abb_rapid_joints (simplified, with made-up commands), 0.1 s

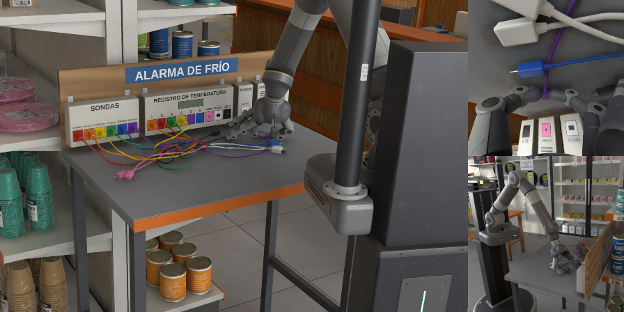R joints -19 37 -5 110 -58 11 -12, 692 122 7, 50 -5 -87, 19 98 5, 12, tips 0 -19 158, 30 126 155, 0 16 160, -30 121 160. Torso joints 728. Camera -1175 636 687, 91 -20 -36, -20 -98 4
MoveAbsJ [-19.4,36.6,-4.8,109.8,-57.8,11.3,-12.1], v10, fine, tool0;
g_MoveTo 11.7;
Set_thumb [0.0,-18.9,158.1];
Set_index [30.3,126.4,155.4];
Set_middle [0.0,16.1,160.5];
Set_ring [-30.3,121.4,160.0];
Set_torso [728.0];

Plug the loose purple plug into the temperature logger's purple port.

MoveAbsJ [-20.3,36.9,-5.5,109.6,-58.2,11.9,-12.0], v40, fine, tool0;
g_MoveTo 0.0;
Set_thumb [0.0,-8.6,150.5];
Set_index [30.3,120.9,159.9];
Set_middle [0.0,-2.8,147.9];
Set_ring [-30.3,120.8,160.5];
